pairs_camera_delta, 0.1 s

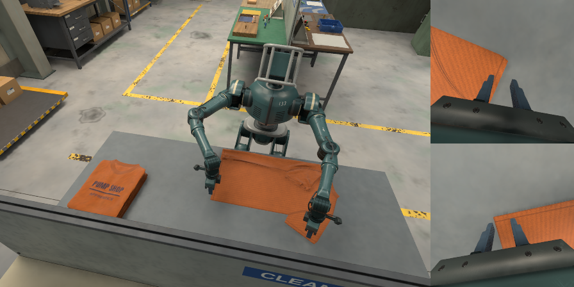R -20 240 1240, -3 71 70, 19 -68 70, 35. L 441 409 1087, 6 77 64, -55 56 -62, 36. Base. Camera 1906, 3 -72 -70

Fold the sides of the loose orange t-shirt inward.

R: position x=+5 y=+13 z=+3 rotation rx=-0.4 ry=-0.5 rz=-0.3 | L: position x=+11 y=+11 z=+6 rotation rx=+0.2 ry=+3.7 rz=+1.6 | base forward=+0 left=+0 turn_left=+0.0
